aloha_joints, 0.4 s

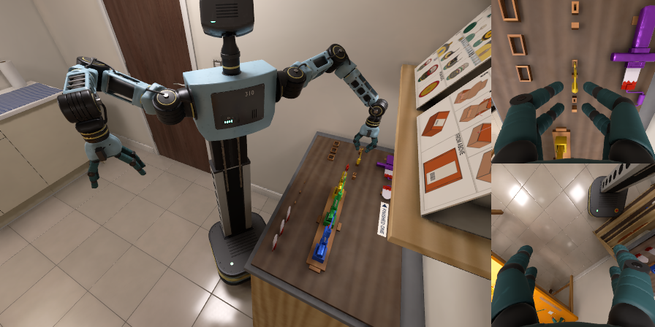R joints 64 135 -49 135 -62 92 98, 223 -429 1270, 0 0 -100, 0 100 0, 112, tips 19 -66 131, 19 66 131, -19 66 131, -19 -66 131. L joints 68 117 -108 91 -78 52 8, 171 642 1000, 0 -1 -100, 77 64 0, 27, tips 19 22 131, 19 -21 131, -19 -21 131, -19 21 131. Torso joints 884. Base. Camera 819 -240 1725, -71 26 -66, 37 93 -3
[1.180, 2.036, -1.883, 1.590, -1.356, 0.914, 0.140, 0.24, 0.019, 0.022, 0.131, 0.019, -0.021, 0.131, -0.019, -0.021, 0.131, -0.019, 0.021, 0.131, 1.112, 2.352, -0.853, 2.361, -1.078, 1.598, 1.702, 1.00, 0.019, -0.066, 0.131, 0.019, 0.066, 0.131, -0.019, 0.066, 0.131, -0.019, -0.066, 0.131, 0.884, 0.000, 0.000, 0.000]

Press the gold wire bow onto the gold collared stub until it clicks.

[1.189, 2.004, -1.919, 1.517, -1.323, 0.896, 0.087, 0.24, 0.019, 0.022, 0.131, 0.019, -0.022, 0.131, -0.019, -0.022, 0.130, -0.019, 0.022, 0.131, 1.111, 2.352, -0.852, 2.362, -1.079, 1.598, 1.703, 1.00, 0.019, -0.066, 0.131, 0.019, 0.066, 0.131, -0.019, 0.066, 0.131, -0.019, -0.066, 0.131, 0.884, 0.000, 0.000, 0.000]
